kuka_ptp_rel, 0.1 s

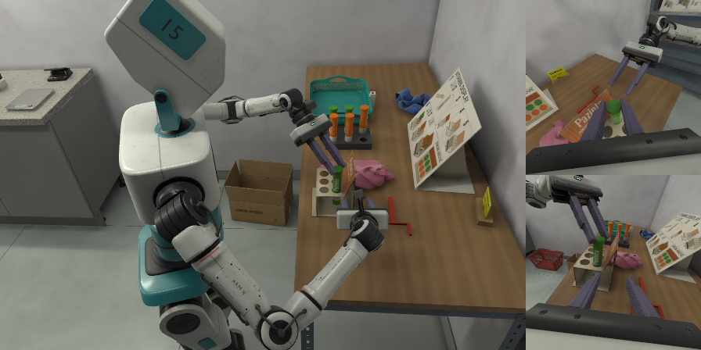R joints 31 38 -28 97 -87 59 -50, 538 -79 123, 30 85 -42, 95 -33 2, 60. L joints 52 39 -46 111 -105 65 -8, 516 26 183, 34 -70 -62, -90 -44 1, 32. Torso joints 387. Base. Camera 120 -895 966, 14 77 -63, 97 -23 -8

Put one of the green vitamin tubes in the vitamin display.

R: PTP_REL {A1 -0.01, A2 -0.01, A3 0.02, A4 -0.08, A5 0.06, A6 0.02, A7 -0.09}
L: PTP_REL {A1 -1.33, A2 -0.07, A3 -0.55, A4 -0.43, A5 -0.88, A6 -1.26, A7 -0.82}
L: GRIP(0.1)
